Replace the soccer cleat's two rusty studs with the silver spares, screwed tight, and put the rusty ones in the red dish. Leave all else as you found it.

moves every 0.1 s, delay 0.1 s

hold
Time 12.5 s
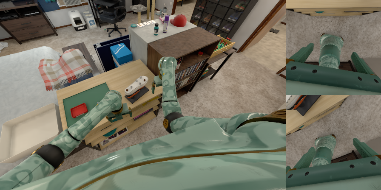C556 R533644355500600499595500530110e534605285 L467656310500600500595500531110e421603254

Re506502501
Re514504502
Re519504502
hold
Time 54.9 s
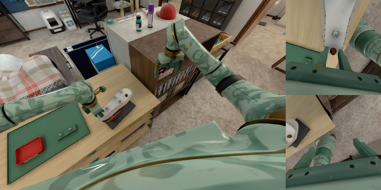C556 R534604352500600500595500530110e586579313 L440639310500600500563500422028e388566264

L499500499500556500500
L500499500500556500500
L500499500500556500500
L500499500500556500500
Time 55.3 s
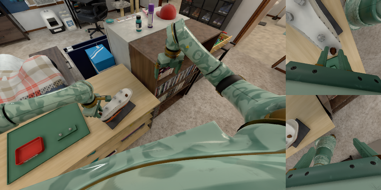C556 R534604352500600500595500530110e586579313 L440639310500600499486499401028e388567263

L500500500501556500500
L500500500501556500500
L500500499500556500500
L500499499500556500500
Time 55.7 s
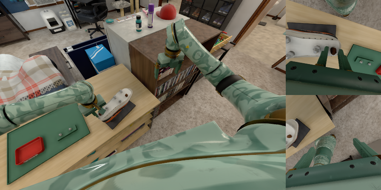C556 R534604352500600500595500530110e586579313 L439639310500600500418500443028e388568263

L500499500500556500500
L500500500500556500500
L501500500500556500500
L500500500500556500500
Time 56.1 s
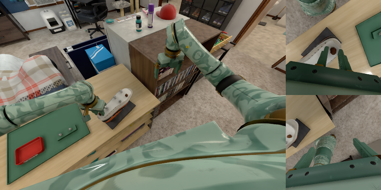C556 R534604352500600500595500530110e586579313 L440639310500600500402500520028e388568262

L500499499500556500500
L500499499500552500500
L500500500500534499500
L500500500
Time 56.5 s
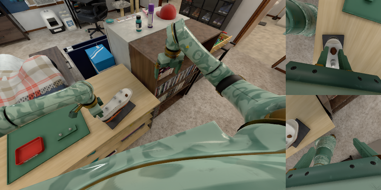C556 R534604352500600500595500530110e586579313 L440639310500600501443499582028e388569262

hold
L500499500500500500472
hold
hold
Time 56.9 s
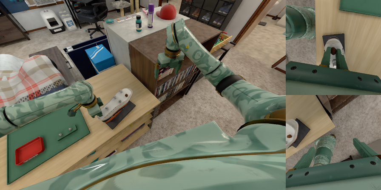C556 R534604352500600500595500530110e586579313 L440639310501600500448500585015e388569262

hold
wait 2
L500500500500477501500
L500500500500454501500
L500500500500444500500
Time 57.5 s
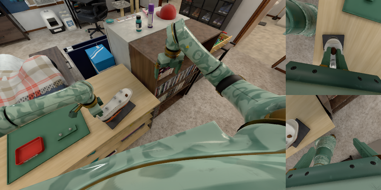C556 R534604352500600500595500530110e586579313 L440639310500600500430500572015e388569262

L500500500500444500500
L500500500500444500500
L500500500500444500500
L500500500500444500500
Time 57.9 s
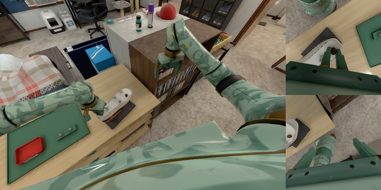C556 R534604352500600500595500530110e586579313 L440639310500600500400500499015e388568262

L500500500500444501500
L500500500500444501500
L500500500500443500500
L500500500500443500500
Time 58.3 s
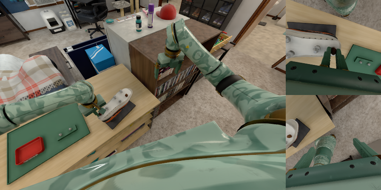C556 R534604352500600500595500530110e586579313 L440639310500600500425500434015e388568263

L500500500500444500500
L500500500500444500500
L500500500500444500500
L500500500500444500500
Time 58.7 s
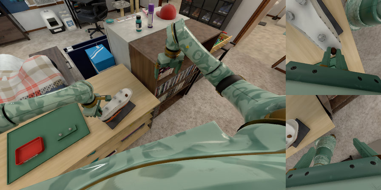C556 R534604352500600500595500530110e586579313 L440639310500600500508500400015e388567263

L500500500500444500500
L500499500500444500500
L500499500500444500500
L500499500500444500500
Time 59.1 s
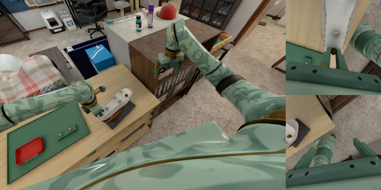C556 R534604352500600500595500530110e586579313 L440639310500600500571500430015e388566264

L500499500500444500500
L500498500500444500500
L500498500500444500500
L500498500500444500500
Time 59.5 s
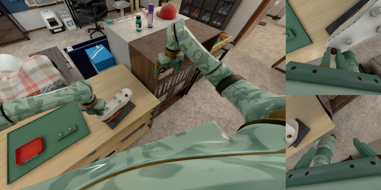C556 R534604352500600500595500530110e586579313 L440639310500600500599500514015e388565264

L500498500500444500500
L500498500500444500500
L500497500500447500500
L500497500500466500500
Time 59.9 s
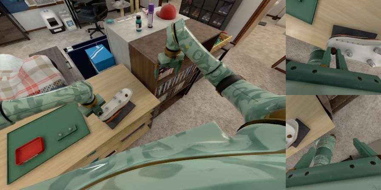C556 R534604352500600500595500530110e586579313 L440639310501600500558500581015e387564264

hold
L500501499500498500500
hold
L500500499
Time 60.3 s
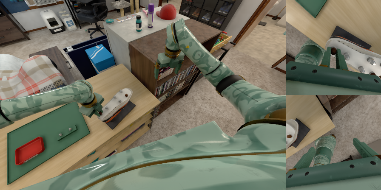C556 R534604352500600500595500530110e586579313 L439639310501600500540500591015e387563264

L500498499
L500491499
L500483499
L495473498500501500500
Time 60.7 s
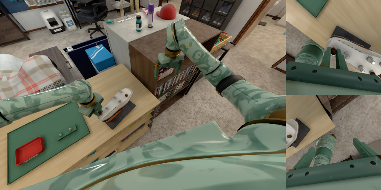C556 R534604352500600500595500530110e586579313 L440636310501600500541499591015e387562264

L487468495500502501500
L473481488500503500500
L459499482499503500500
L452510479499503500500
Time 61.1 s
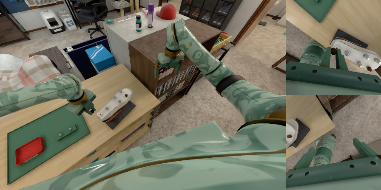C556 R533604352500600500595500530110e585579312 L432627307501600501543499590015e381556260

L450513478
L451515478500502500500
L452514479500503500500
L452514479500503501500
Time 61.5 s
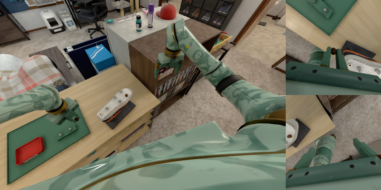C556 R534604352500600500595500530110e586579313 L411633298501600500547499588015e372556244

L452515479500503501500
L452515479
L451515479500502500500
L452515479500503500500
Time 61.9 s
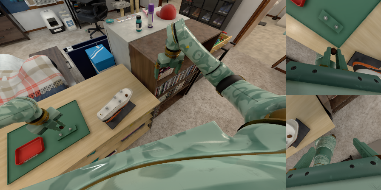C556 R534604352500600500595500530110e586579313 L391639289500600500550500587015e368555229

L452514480500503500500
L452514480500503500500
L452514479
L452515479500502501500
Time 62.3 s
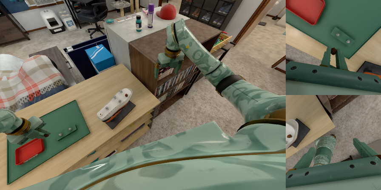C556 R534604352500600500595500530110e586579313 L370646281501600500554500584015e366554220

L452514480500503501500
L452514479500503501500
L453515479501503500500
L453517480501503500500
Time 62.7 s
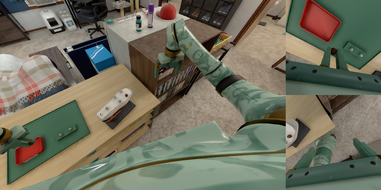C556 R534604352500600500595500530110e586579313 L350652272501600500557500582015e366554216

L455518481500503501500
L462521484500503501500
L471524487500503501500
L484523493500503501500
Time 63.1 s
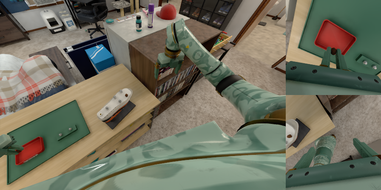C556 R534604352500600500595500530110e586579313 L333660264501600500560499580015e368560219

L494519497
L500511500
L501504501500501500500
hold
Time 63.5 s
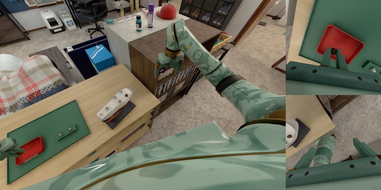C556 R534604352500600500595500530110e586579313 L329667263500600500562500579015e371567224

hold
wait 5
L500505500
L500511500
L501515500
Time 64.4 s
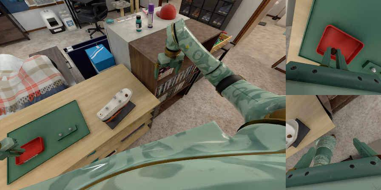C556 R534604352500600500595500530110e586579313 L330667263500600500563500578015e371568225

L501515500
L500513500
L500509500500500500513
L500504500
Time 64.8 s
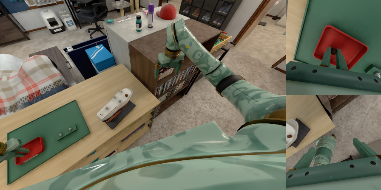C556 R534604352500600500595500530110e586579313 L330674263501600500563500578015e375574229

L500501500
hold
hold
hold
L500491500
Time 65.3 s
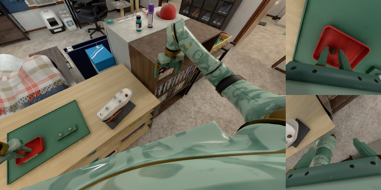C556 R534604352500600500595500530110e586579313 L330675263501600500563500578028e376575231

L501482501
L508474505500502500500e484470482
L518473510500505500500
L530479517500506500500
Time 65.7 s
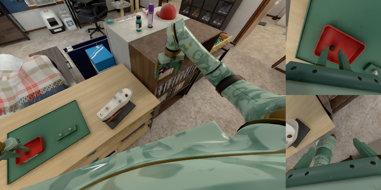C556 R534604352500600500595500530110e586579313 L331669265500600500563500577028e372568226

L538488524500506500500
L542496528500506500500
L543500528500506499500
L543503527500506499500
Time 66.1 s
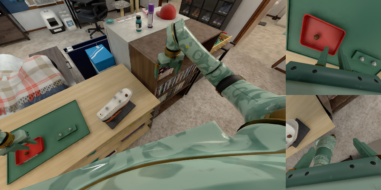C556 R534604352500600500595500530110e586579313 L345663274500600500570500572028e369562223

L541503526500506500500
L537503524500506500500
L531502520500506500500
L524502516500505500500
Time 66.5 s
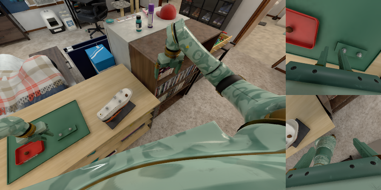C556 R534604352500600500595500530110e586579313 L362664285500600500576500565028e370564229

L517501511500505499500
L509500506
hold
hold
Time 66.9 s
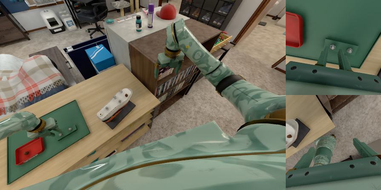C556 R534604352500600500595500530110e586579313 L370665290501600500580500560028e372566233

hold
L500506498e501501503
L500512496e502503504
L500516497
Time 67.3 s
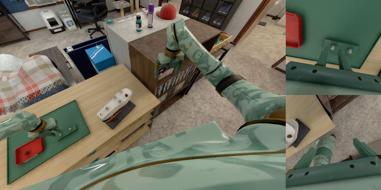C556 R534604352500600500595500530110e586579313 L370667289501600500580500560028e372566233

L500517498
L500514499
L501510499
hold
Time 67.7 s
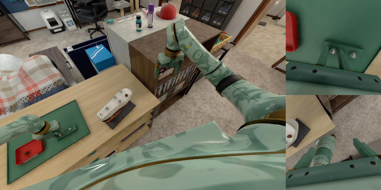C556 R534604352500600500595500530110e586579313 L370673289501600500580499560028e374569235

L500501500
hold
L500500500500500501472
hold
L500499500500500500500
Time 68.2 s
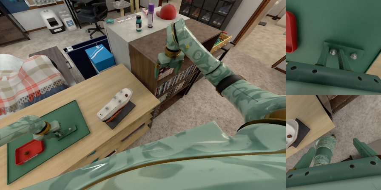C556 R534604352500600500595500530110e586579313 L370674289500600500580500560026e374570236

hold
hold
hold
L500492499
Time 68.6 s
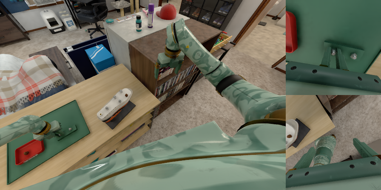C556 R534604352500600500595500530110e586579313 L370674289500600500580500560015e374570236

L502484500500499500500
L507474502500496500500
L514468504500493500500
L525465507500491500500
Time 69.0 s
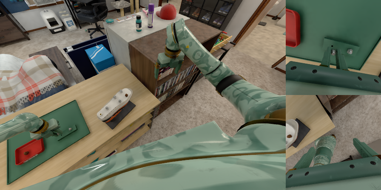C556 R534604352500600500595500530110e586579313 L371666289500600500577500563015e372566234

L535467510499490500500
L542470512499490500500
L544473513500490499500
L545475513500490499500
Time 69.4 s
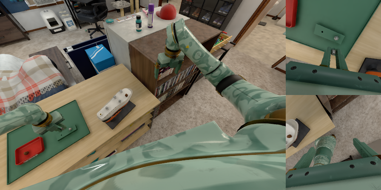C556 R534604352500600500595500530110e586579313 L386653294500600500568500574015e370561234

L546476514500490500500
L546476513499491500500e506494524
L546476513500491499500
L545476514500490500500
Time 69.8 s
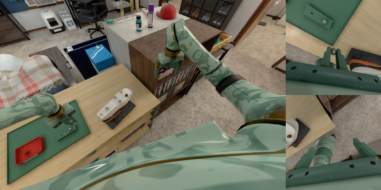C556 R534604352500600500595500530110e586579313 L405642300500600500557500582015e372559241

L545477514500490500500
L545478514500490500500
L546480513500490500500
L542485512500490500500
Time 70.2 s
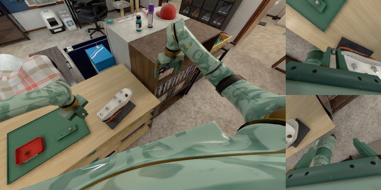C556 R534604352500600500595500530110e586579313 L424633306500600500544500590015e377557253

L536491510500491499500
L528498508500491499500
L519503505500491500500
L510503503500494500500
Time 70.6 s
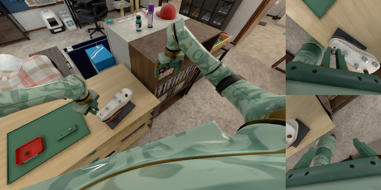C556 R534604352500600500595500530110e586579313 L438630310500600500531500595015e384556264

hold
hold
hold
hold
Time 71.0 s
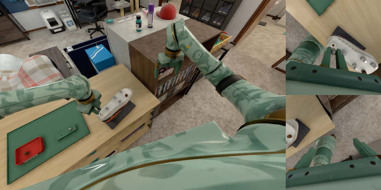C556 R534604352500600500595500530110e586579313 L440631310500600500528500596015e386557266

L500508500
L500516500
L500517499
L500513499
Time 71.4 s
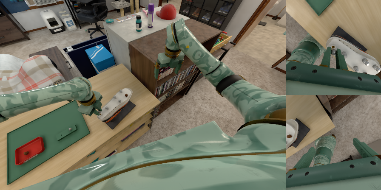C556 R534604352500600500595500530110e586579313 L440635310500600500528500596015e387559266

L500510499
L500506500
L500504500
L500503500500503500500
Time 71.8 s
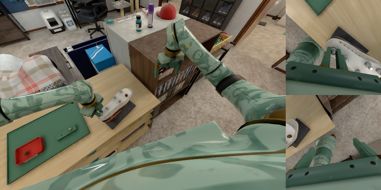C556 R534604352500600500595500530110e586579313 L440639310500600500528500596015e387561266

L500502500500522500500
L500502500500543500500
L500502500500554500500
R500500500 L500502500500555500500
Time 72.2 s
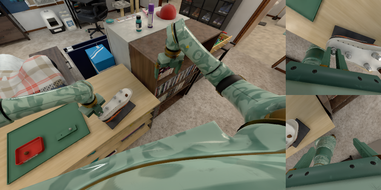C556 R534604352500600500595500530110e586579313 L440639310500600500564500577015e388562266

L500502500500556500500
L500502499500556500500
L500502499500556500500
L500502499500556500500
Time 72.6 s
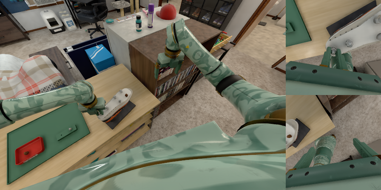C556 R534604352500600500595500530110e586579313 L440639310500600500600500508015e388563265

L500502499500556500500
L500502499499557500500
L500502499499556500500
L500502499500556500500
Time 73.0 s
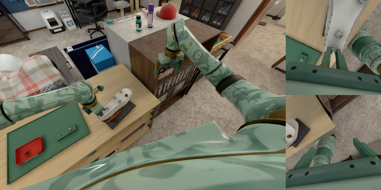C556 R534604352500600500595500530110e586579313 L440639310500600500575500434015e388564265

L500502500500556500500
L500502500500556500500
L499502500500556500500
L499502500500556500500
